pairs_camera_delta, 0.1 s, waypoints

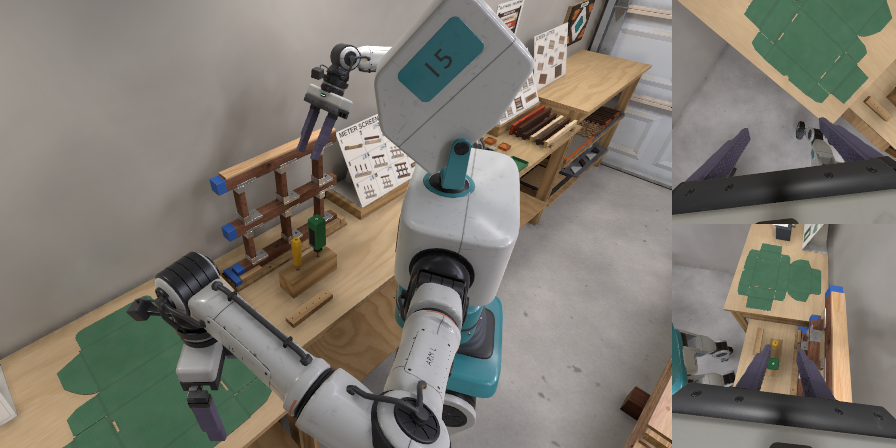R -75 -198 1121, -38 88 28, -68 -47 56, 48. L -180 271 670, 0 77 64, -2 -64 77, 128. Base. Camera 1020, -1 -77 -64

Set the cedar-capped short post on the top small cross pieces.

R: position x=+8 y=+9 z=-14 rotation rx=-0.3 ry=-0.6 rz=-0.3 | L: position x=+0 y=+0 z=-1 | base forward=+0 left=+0 turn_left=+0.0
